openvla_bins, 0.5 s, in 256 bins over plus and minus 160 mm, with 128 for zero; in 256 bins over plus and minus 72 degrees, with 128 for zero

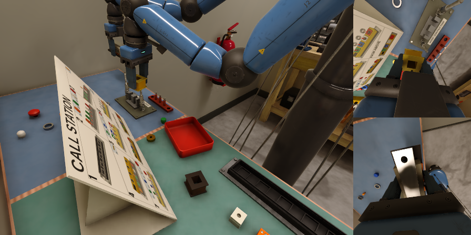R -266 -310 866, -5 80 60, 76 -36 54, 58. L -131 -122 627, -9 79 61, 54 -47 70, 45. Base. Camera 440, 5 -80 -60

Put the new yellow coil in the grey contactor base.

128 128 128 128 128 128 130 100 102 186 125 151 140 95 128 128 128
